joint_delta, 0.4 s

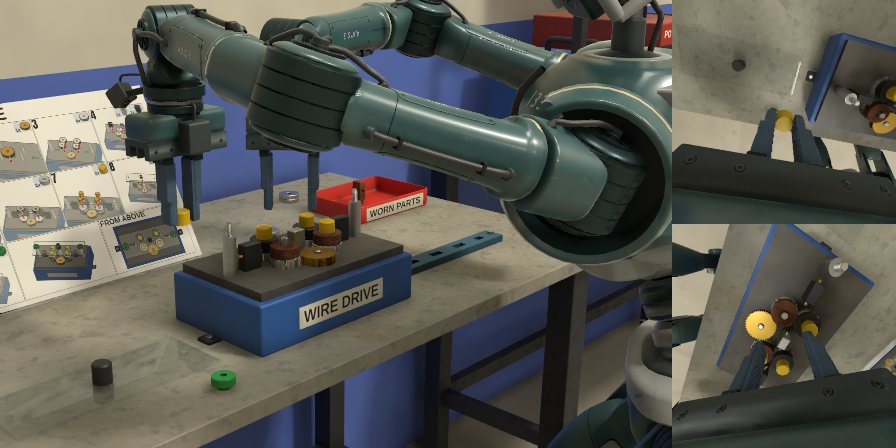R joints 109 8 -97 84 -71 88 -32, 444 30 166, 0 0 -100, 96 28 0, 47. L joints 114 39 -103 84 108 -95 18, 511 215 194, -1 1 -100, -44 -90 0, 21. Torso joints 320. Base. Camera -4 1191 514, 30 -91 -29, -95 -31 0

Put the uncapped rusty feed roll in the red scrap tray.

R484468529464485523116500 L501499500499501499500488 T499 B500500500
